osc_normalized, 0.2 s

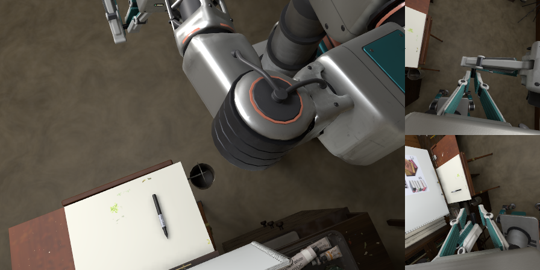R 526 -47 1096, 10 66 -74, -5 -74 -67, 36. L 487 -46 1113, 39 -15 -91, -9 -99 12, 12. Camera 490 405 1788, -8 -22 -97, -93 36 -1

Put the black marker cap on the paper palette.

[-0.048, -0.119, 0.128, 0.000, 0.003, 0.001, 0.50, -0.057, 0.075, -0.040, 0.018, -0.007, 0.081, 0.99]
